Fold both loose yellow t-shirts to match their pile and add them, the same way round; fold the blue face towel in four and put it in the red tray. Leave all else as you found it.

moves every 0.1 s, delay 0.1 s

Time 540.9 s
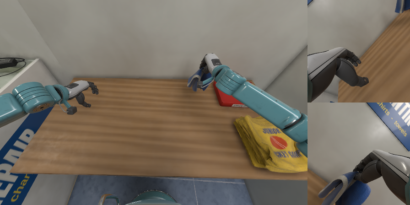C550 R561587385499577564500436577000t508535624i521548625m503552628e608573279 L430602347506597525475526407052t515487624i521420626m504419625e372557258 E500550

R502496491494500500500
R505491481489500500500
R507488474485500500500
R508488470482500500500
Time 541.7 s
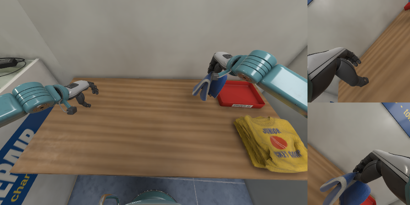C550 R566580365499595532500468595000t508534625i521548625m503552628e618559277 L430602347506597525475526407052t515487624i521420626m504419625e372557258 E500550

R506488473483500500500e506482501
R506490477486500500500
R503494486491500500500
hold
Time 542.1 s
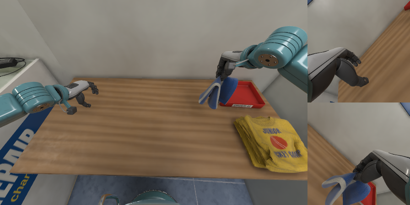C550 R568576353500599510499490599000t508534625i521547624m503551627e620553276 L430602347506597525475526407052t515487624i521420626m504419625e372557258 E500550

hold
hold
hold
hold
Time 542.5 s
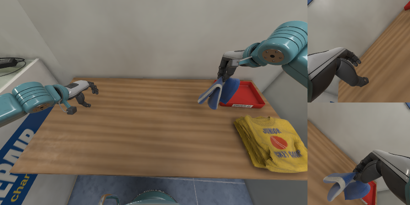C550 R568576352500600509499491600000t508534625i521547624m503551627e620553277 L430602347506597525475526407052t515487624i521420626m504419625e372557258 E500550

R501500501
hold
R501500501
hold
